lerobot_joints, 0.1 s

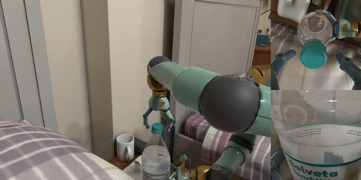R joints 9 20 -44 116 109 64 -11, 417 -105 158, 96 -26 -8, -26 -97 -1, 77, tips 0 -35 98, 0 54 91. L joints 117 -2 -94 79 -77 88 -123, 417 -114 310, 0 0 -100, -92 40 0, 48, tips 0 29 96, 0 -30 97. Torso joints 130. Camera 504 416 605, -4 -95 -32, -100 4 0
{"right_j1.pos": 8.9, "right_j2.pos": 19.7, "right_j3.pos": -43.6, "right_j4.pos": 115.9, "right_j5.pos": 109.1, "right_j6.pos": 63.7, "right_j7.pos": -10.5, "right_grip.pos": 93, "right_thumb_x.pos": 0.0, "right_thumb_y.pos": -34.8, "right_thumb_z.pos": 98.1, "right_index_x.pos": 0.0, "right_index_y.pos": 53.5, "right_index_z.pos": 90.8, "left_j1.pos": 117.2, "left_j2.pos": -2.2, "left_j3.pos": -93.7, "left_j4.pos": 78.8, "left_j5.pos": -77.1, "left_j6.pos": 88.1, "left_j7.pos": -123.1, "left_grip.pos": 58, "left_thumb_x.pos": 0.0, "left_thumb_y.pos": 29.4, "left_thumb_z.pos": 95.9, "left_index_x.pos": 0.0, "left_index_y.pos": -30.0, "left_index_z.pos": 96.5, "t1.pos": 129.6}

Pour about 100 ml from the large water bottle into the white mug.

{"right_j1.pos": 8.9, "right_j2.pos": 19.8, "right_j3.pos": -43.6, "right_j4.pos": 116.0, "right_j5.pos": 109.2, "right_j6.pos": 63.7, "right_j7.pos": -10.8, "right_grip.pos": 75, "right_thumb_x.pos": 0.0, "right_thumb_y.pos": 9.3, "right_thumb_z.pos": 79.1, "right_index_x.pos": 0.0, "right_index_y.pos": -15.9, "right_index_z.pos": 71.3, "left_j1.pos": 117.2, "left_j2.pos": -2.2, "left_j3.pos": -93.7, "left_j4.pos": 78.8, "left_j5.pos": -77.1, "left_j6.pos": 88.2, "left_j7.pos": -123.1, "left_grip.pos": 62, "left_thumb_x.pos": 0.0, "left_thumb_y.pos": 30.9, "left_thumb_z.pos": 95.7, "left_index_x.pos": 0.0, "left_index_y.pos": -31.8, "left_index_z.pos": 96.3, "t1.pos": 129.6}
